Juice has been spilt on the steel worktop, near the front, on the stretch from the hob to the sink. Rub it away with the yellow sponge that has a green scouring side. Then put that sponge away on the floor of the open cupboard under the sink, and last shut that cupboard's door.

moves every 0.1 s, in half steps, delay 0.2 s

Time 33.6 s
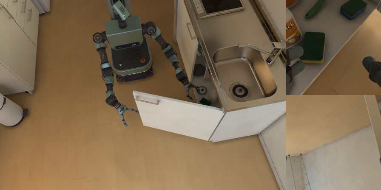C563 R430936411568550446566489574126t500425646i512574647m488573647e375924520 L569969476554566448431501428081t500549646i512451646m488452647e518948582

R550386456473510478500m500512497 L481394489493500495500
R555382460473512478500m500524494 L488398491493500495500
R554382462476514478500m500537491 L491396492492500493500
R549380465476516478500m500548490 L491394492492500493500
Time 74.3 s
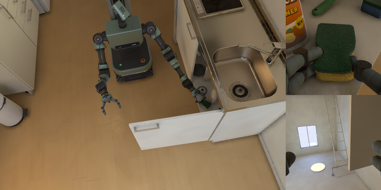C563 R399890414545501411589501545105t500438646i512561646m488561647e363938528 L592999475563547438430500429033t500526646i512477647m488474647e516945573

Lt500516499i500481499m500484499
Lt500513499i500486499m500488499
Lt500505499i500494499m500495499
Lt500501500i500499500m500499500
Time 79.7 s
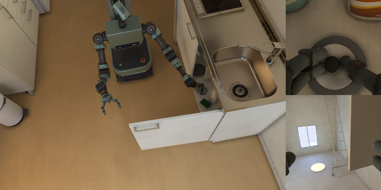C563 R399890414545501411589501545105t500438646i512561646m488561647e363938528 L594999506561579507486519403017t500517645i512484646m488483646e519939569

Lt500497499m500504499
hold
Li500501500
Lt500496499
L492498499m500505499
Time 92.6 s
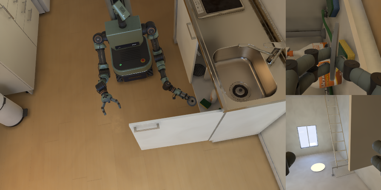C563 R399890414545501411589501545105t500438646i512561646m488561647e363938528 L554984472582529450477596518002t500510644i512491646m488490646e490959580

L478460439503514508500
L475456438502514506500
L472456441502516506500t500479488i500520490
L473454442501516504500
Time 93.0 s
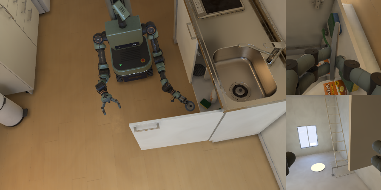C563 R399890414545501411589501545105t500438646i512561646m488561647e363938528 L549976458574535443473594523002t500510644i512491646m488490646e489955571

L473450442498516504500
L471448444498516504500
L471448446500516503500
L470444448500518503500
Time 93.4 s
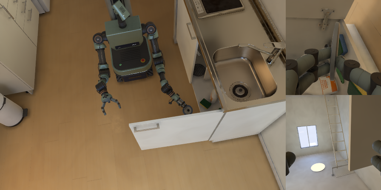C563 R399890414545501411589501545105t500438646i512561646m488561647e363938528 L543967445566538435473593526002t500510644i512491646m488490646e489950562

L469444451497518502500
L469442453497518502500
L467440455496516501500
L468438456494516499500
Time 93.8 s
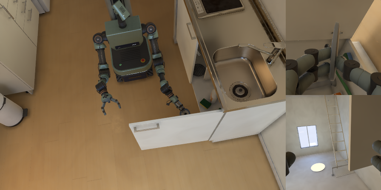C563 R399890414545501411589501545105t500438646i512561646m488561647e363938528 L536956434556538427474592528002t500510644i512491646m488490646e488944555

L468438459497516500500
L469436460496516498500
L468434462494518499500
L467434465494516499500
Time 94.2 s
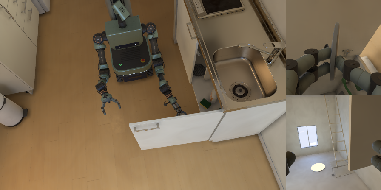C563 R399890414545501411589501545105t500438646i512561646m488561647e363938528 L529943424547536420478593529002t500510644i512491646m488490646e488938549

L467432467493516498500
L467432470492516496500
L468430472492516496500
L466430473493516498500
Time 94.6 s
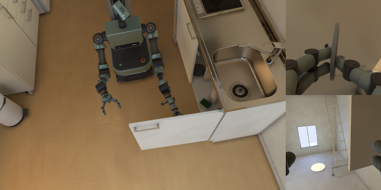C563 R399890414545501411589501545105t500438646i512561646m488561647e363938528 L522929416537532413483595527002t500510644i512491646m488490646e487931543

L468430475492516496500
L467428477492514496500
L467426480492514496500
L467426483491514495500
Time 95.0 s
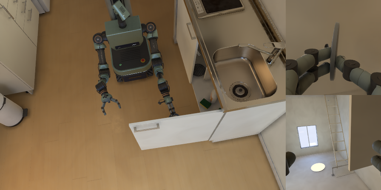C563 R399890414545501411589501545105t500438646i512561646m488561647e363938528 L513912409527525407489597523002t500510644i512491646m488490646e486923538

L468430485491514495500
L468428485491514495500
L471432489491512495500
L477444493492510496500
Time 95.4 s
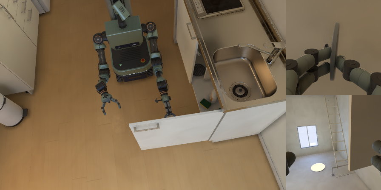C563 R399890414545501411589501545105t500438646i512561646m488561647e363938528 L506897405518518403495598518002t500510644i512491646m488490646e485916534

L482458496495506496500
L490478497
L497492500499502498500
hold
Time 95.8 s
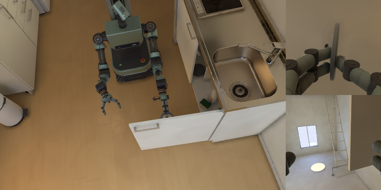C563 R399890414545501411589501545105t500438646i512561646m488561647e363938528 L502888403513514402498599514002t500510644i512491646m488490646e484912533

hold
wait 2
L501496504
hold
hold
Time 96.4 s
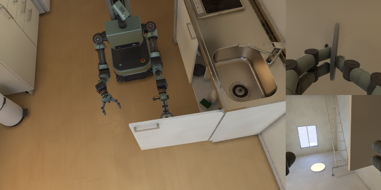C563 R399890414545501411589501545105t500438646i512561646m488561647e363938528 L502888403513514402499599514002t500510644i512491646m488490646e485912533

hold
R500496503
R500488503e503492500 L501488502e499490498
R501480502e503482500 L501478502e499480498
R501470502e503472500 L500468503t500479489i500521489m500519491e499470498
R500462500e500464500 L498462501e499462498
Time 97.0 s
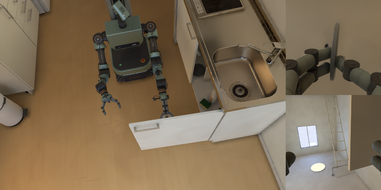C563 R399889414545501411589501545105t500438646i512561646m488561647e363937528 L502887404513514402499599514002t500510644i512491646m488490646e485912533

R498454501e502458499 L498454501e499456498
R498446501e502454496 L500446503e500452497
R500448503e502456496 L500450503e499454498
R501456502e502458499 L500454503e499456498
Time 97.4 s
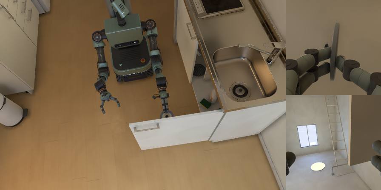C563 R399881414545501411589501545105t500438646i512561646m488561647e363930528 L502879403513514402499599514002t500510644i512491646m488491646e485904533

R501460502e501460502 L501460502e500458500
R500454500e502458499 L500454500e499454498
R500456503e502460499 L500456503e499458498
R500460503e501462502 L500460503e500460500
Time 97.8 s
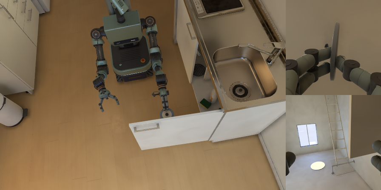C563 R399872414545501411589501545105t500438646i512561646m488561647e363920527 L502869404513514402499599514002t500510644i512491646m488491646e485894532

R500458503e501460502 L500458503e500458500
R500456500e500458500 L500456503e500456500
R498456501e502458499 L500456503e499456498
R498458501e500460500 L500458500e499458498
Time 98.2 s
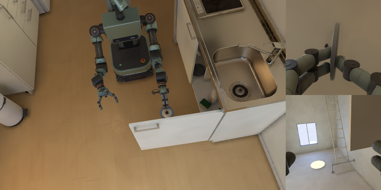C563 R399862414545501411589501545105t500438646i512561646m488561647e363911527 L502860404513514402499599514002t500510644i512491646m488491646e485886532

R500460503e501462502 L498460501e499458498
R501458502e503458500 L500456503e500458500
R501454502e502456499 L500454503e500456500
R500458503e500458500 L501458502e500458500
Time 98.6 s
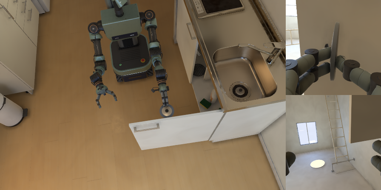C563 R399854414545501411589501545105t500438646i512561646m488561647e363903527 L502851403513514402499599514002t500510644i512491646m488491646e485877532

R500456503e500458500 L501456502e500456500
R498454501e502456499 L500456503e500456500
R498454501e502456499 L500454503e499456498
R500456500e502458499 L500456503e499456498
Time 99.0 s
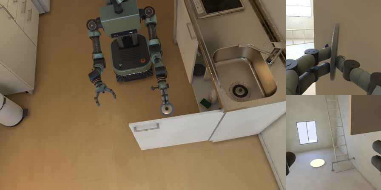C563 R399845414545501411589501545105t500438646i512561646m488561647e363893527 L502842403513514402499599514002t500510644i512491646m488491646e485868532

R501458502e503460500 L500458503e499458498
R500458503e501460502 L500458503e500458500
R500460503e501460502 L500458503e499458498
R500462503e501460502 L500460503e500458500
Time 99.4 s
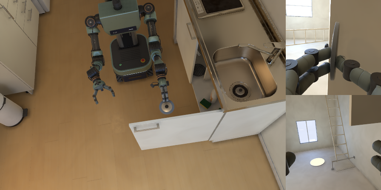C563 R399835414545501411589501545105t500438646i512561646m488561647e363884527 L502833403513514402499599514002t500510644i512491646m488491646e485859532

R501466502e501462504 L500466503e498460501
R500476503e501474504 L500476503e498472501
R498488501 L500486503
hold
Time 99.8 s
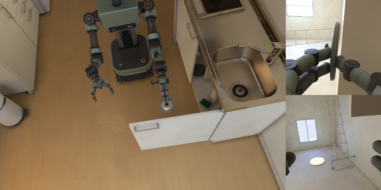C563 R399827414545501411589501545105t500438646i512561646m488561647e363876528 L502825404513514402499599514002t500510644i512491646m488491646e485850533

hold
hold
hold
hold
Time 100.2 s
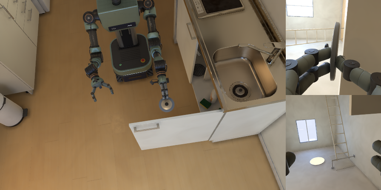C563 R399827414545501411589501545105t500438646i512561646m488561647e363874528 L502824404513514402499599514002t500510644i512491646m488491646e485849533

R501496502 L491498492t500480490
L481500479498502501500
L476500473
L476502476500502500500
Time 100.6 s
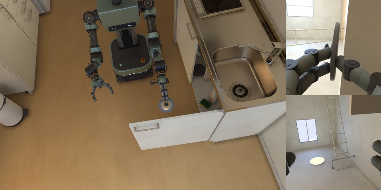C563 R399826414545501411589501545105t500438646i512561646m488561647e363874528 L501824402512514402498599514002t500510644i512491646m488491646e484848532

L476500476500504500500
L475500474
L478502474500502500500
L478504479500504500500
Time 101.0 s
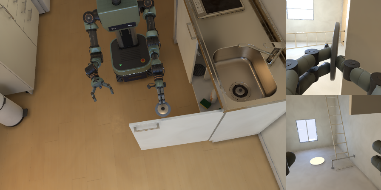C563 R399826414545501411589501545105t500438646i512561646m488561647e363874528 L496825396510514401498599514002t500510644i512491646m488491646e482841530

L486506488503502500500
L490508497
L494506502504500499500
L499506506506502501500
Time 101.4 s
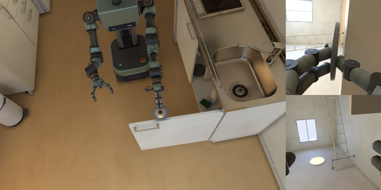C563 R399826414545501411589501545105t500438646i512561646m488561647e363874528 L492827391509515402499599515002t500510644i512491646m488491646e481829528

L501504507504502502500
L502508509506500501500
L499506508
L499506508503500500500
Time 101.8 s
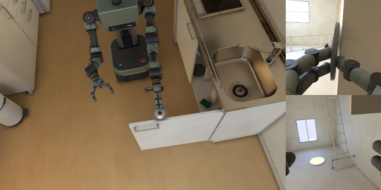C563 R399826414545501411589501545105t500438646i512561646m488561647e363874528 L491829391508518402498598518002t500510644i512491646m488491646e481825528

L499508508506500501500
L501506507506500501500
L499504506506500501500
L499506506t500478488m500517491
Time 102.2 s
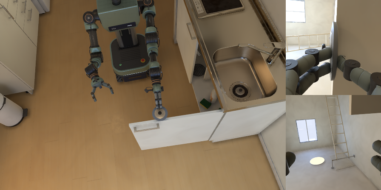C563 R399826414545501411589501545105t500438646i512561646m488561647e363874528 L491831391508522403498598522002t500511645i512492646m488491646e481826528

L501502507
hold
hold
hold
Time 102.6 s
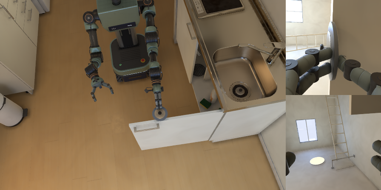C563 R399826414545501411589501545105t500438646i512561646m488561647e363874528 L491832391508524403498597523002t500511645i512492645m488492645e481825528

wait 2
L499498508
L498498514
L498498514
L498498514
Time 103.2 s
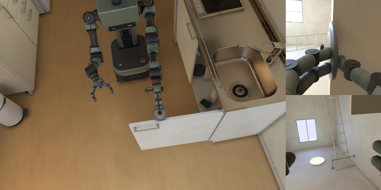C563 R399826414545501411589501545105t500438646i512561646m488561647e363874528 L491832392508524403498597524002t500511645i512492645m488492645e481827528

L498496514
L498498514t500477487i500518490m500516492
L498498514
R500498503 L498498514
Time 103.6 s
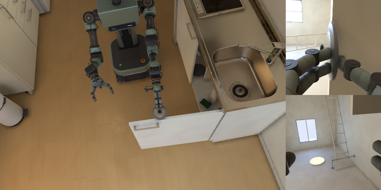C563 R399826414545501411589501545105t500438646i512561646m488561647e363874528 L491832394508524403498597524002t500511645i512492645m488492645e480835529

L499496516
L499498516
L498498514
L497498512
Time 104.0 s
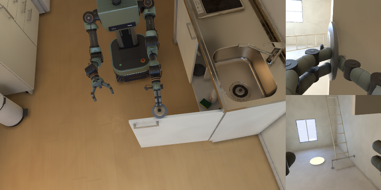C563 R399826414545501411589501545105t500438646i512561646m488561647e363874528 L491832396508524403498597524002t500511645i512492645m488492645e480840530

L499496511
L499498511
hold
hold
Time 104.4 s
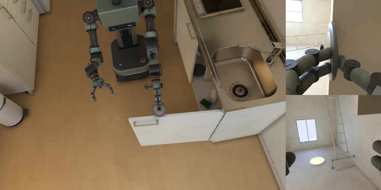C563 R399826414545501411589501545105t500438646i512561646m488561647e363874528 L490832399508524403498597524002t500511645i512492645m488492645e479844531

hold
L500498503
L499498506
L499498508
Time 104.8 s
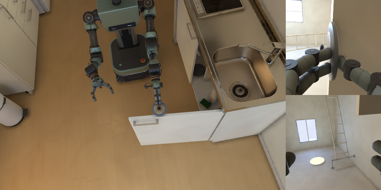C563 R399826414545501411589501545105t500438646i512561646m488561647e363874528 L490832399508524403498597523002t500511645i512492645m488492645e479845531

L500498510
L500496510
L500498513
L498498514
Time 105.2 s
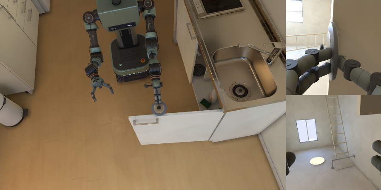C563 R399826414545501411589501545105t500438646i512561646m488561647e363874528 L490832401508524403498597524002t500511645i512492645m488492645e479846531

L499498516
L501496517
L501498517t500476486i500518491
L500498520
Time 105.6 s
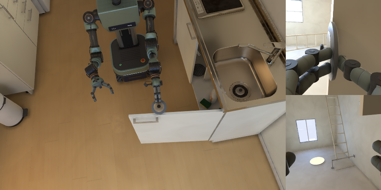C563 R399826414545501411589501545105t500438646i512561646m488561647e363874528 L490832403508524403498597523002t500511645i512492645m488492645e479850533

L499498521
L500498523
L501498524
L501498527
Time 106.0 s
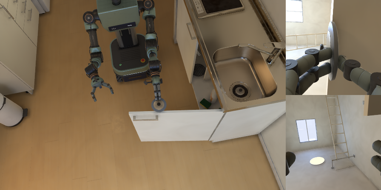C563 R399826414545501411589501545105t500438646i512561646m488561647e363874528 L490832407508524403498597523002t500511645i512492645m488492645e478854534

L501498527
L501498527
L502498529
L503498530
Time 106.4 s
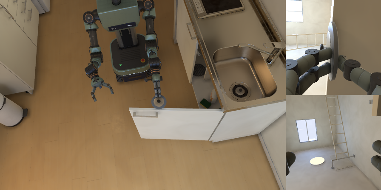C563 R399826414545501411589501545105t500438646i512561646m488561647e363874528 L490832413508524403498597523002t500511645i512492645m488492645e478859537

L503498530
L503498530502498499500
L503498530
L503498530
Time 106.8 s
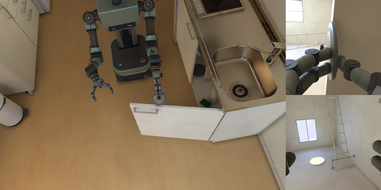C563 R399826414545501411589501545105t500438646i512561646m488561647e363874528 L491832419508524403498597523002t500511645i512492645m488492645e478864539

L506500531
L506498531i500517492m500516493
L506498531
L508498529
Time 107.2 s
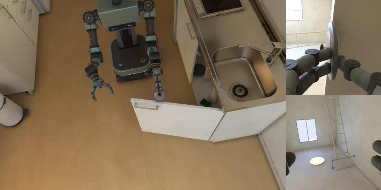C563 R399826414545501411589501545105t500438646i512561646m488561647e363874528 L492832425509524403498597524002t500511645i512492645m488492645e478868542

L508500529
L508498529
L506498528
L506498528
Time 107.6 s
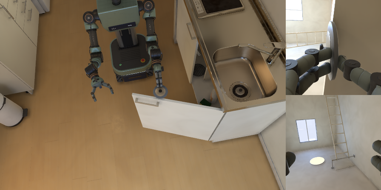C563 R399826414545501411589501545105t500438646i512561646m488561647e363874528 L493832431509524403498597524002t500511645i512492645m488491645e479872545

L508498529
L508500527
L508498527
L508498524
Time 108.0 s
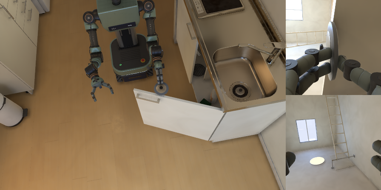C563 R399826414545501411589501545105t500438646i512561646m488561647e363874528 L495832437509524403498597524002t500511645i512492645m488491645e480875548

L507498522
L508498519
L508498519
L506500518
